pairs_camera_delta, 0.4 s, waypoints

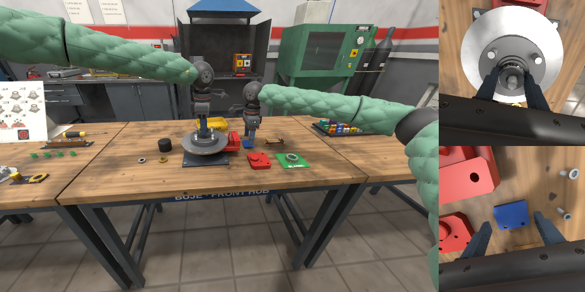R 139 -38 756, 0 85 52, -9 -52 85, 72. L -63 -68 661, 0 85 52, -1 52 -85, 43. Base. Head -6 31. Camera 410, 0 -85 -53

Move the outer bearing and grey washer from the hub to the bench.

R: position x=-1 y=+0 z=+0 rotation rx=+0.1 ry=+0.1 rz=-0.3 | L: position x=+0 y=-25 z=-16 rotation rx=+0.2 ry=+0.1 rz=-0.2 grip=-10 | base forward=+0 left=+0 turn_left=+0.0
